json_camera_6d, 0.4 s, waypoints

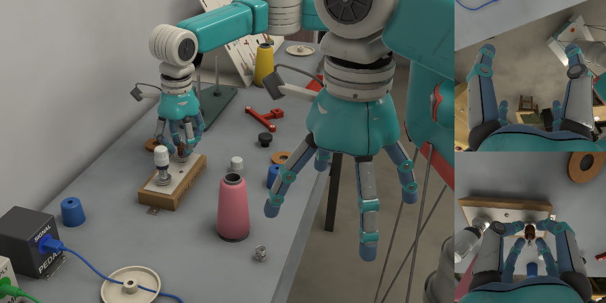R -94 -13 1032, 2 85 53, 87 -27 40, 30, tips 0 -22 123, 22 0 123, 0 22 123, -22 0 123. L 118 50 516, 2 85 52, -13 -52 85, 126, tips 0 73 123, 73 0 123, 0 -73 123, -73 0 123. Base. Camera 599, -1 -85 -52
{"right": {"position": [-0.094, -0.013, 1.032], "rotation": [-0.487, -0.450, 0.749, 0.873, -0.274, 0.403], "gripper": 0.030, "thumb": [0.000, -0.022, 0.123], "index": [0.022, 0.000, 0.123], "middle": [0.000, 0.022, 0.123], "ring": [-0.022, 0.000, 0.123]}, "left": {"position": [0.118, 0.050, 0.516], "rotation": [-0.991, 0.084, -0.104, -0.133, -0.518, 0.845], "gripper": 0.126, "thumb": [0.000, 0.073, 0.123], "index": [0.073, 0.000, 0.123], "middle": [0.000, -0.073, 0.123], "ring": [-0.073, 0.000, 0.123]}, "base": [0.000, 0.000, 0.000]}

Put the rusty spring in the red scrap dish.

{"right": {"position": [-0.094, -0.013, 1.031], "rotation": [-0.487, -0.450, 0.749, 0.873, -0.274, 0.403], "gripper": 0.018, "thumb": [0.000, -0.017, 0.123], "index": [0.016, 0.000, 0.123], "middle": [0.000, 0.016, 0.123], "ring": [-0.016, 0.000, 0.123]}, "left": {"position": [0.118, 0.051, 0.516], "rotation": [-0.991, 0.084, -0.105, -0.133, -0.518, 0.845], "gripper": 0.126, "thumb": [0.000, 0.073, 0.123], "index": [0.073, 0.000, 0.123], "middle": [0.000, -0.073, 0.123], "ring": [-0.073, 0.000, 0.123]}, "base": [0.000, 0.000, 0.000]}
